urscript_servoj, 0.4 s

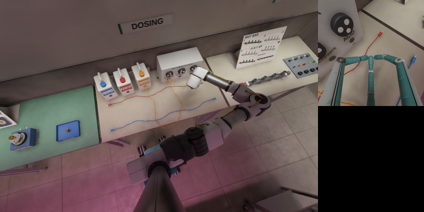R joints 36 88 -48 116 -132 79 32, 446 -548 105, 31 -47 -83, -95 -12 -29, 19, tips 0 -16 199, 15 9 199, 12 -7 185. Torso joints 430. Base. Camera 31 -33 1079, 33 -14 -93, -39 -92 0
servoj([0.6312, 1.5352, -0.8317, 2.0216, -2.3023, 1.3728, 0.5538])
rq_move(228)
set_thumb([0.000, -0.016, 0.199])
set_index([0.015, 0.009, 0.199])
set_middle([0.012, -0.007, 0.185])
set_torso([0.430])
set_base([0.000, 0.000, 0.0000])

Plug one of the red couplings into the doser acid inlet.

servoj([0.7262, 1.3415, -0.8389, 1.6293, -2.3692, 1.4829, 0.5783])
rq_move(227)
set_index([0.015, 0.010, 0.199])
set_middle([0.011, -0.006, 0.186])
set_torso([0.429])
set_base([0.000, 0.000, -0.0002])
